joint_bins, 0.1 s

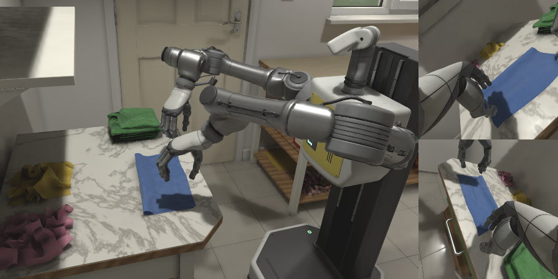R joints 71 69 -47 106 -91 77 -163, 562 -189 878, -10 -6 -99, 80 59 -11, 40, tips 14 23 134, 25 79 135, 6 79 135, -11 80 131. L joints 111 57 -94 105 -104 56 -112, 626 60 886, 10 -5 -99, -97 23 -11, 52, tips 13 -17 134, 25 -85 135, 7 -85 135, -12 -85 131. Torso joints 477. Base. Camera 841 865 1457, -30 -82 -49, -95 32 5

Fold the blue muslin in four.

129 127 127 128 127 129 127 99 128 128 128 128 128 128 128 128 128 128 128 128 126 127 129 123 134 123 116 141 127 131 128 128 125 128 128 125 128 128 125 128 128 128 128 128
